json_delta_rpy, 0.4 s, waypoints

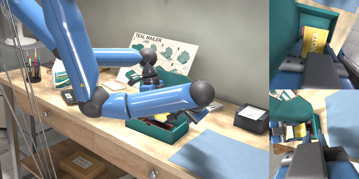R 460 -419 121, 49 52 -70, 16 -84 -52, 26. L 470 -271 76, 5 -27 -96, -98 -19 0, 74. Base. Camera -345 -970 597, 65 66 -37, 73 -69 5

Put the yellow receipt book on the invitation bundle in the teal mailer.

{"right": {"position": {"x": -0.4, "y": 1.1, "z": 0.3}, "rotation": {"roll": -0.1, "pitch": 0.0, "yaw": 0.0}}, "left": {"position": {"x": 0.3, "y": 0.6, "z": -8.6}, "rotation": {"roll": -0.1, "pitch": -0.1, "yaw": 0.0}, "grip": 0.69}, "base": {"forward": 0.1, "left": 0.0, "turn_left": 0.0}}
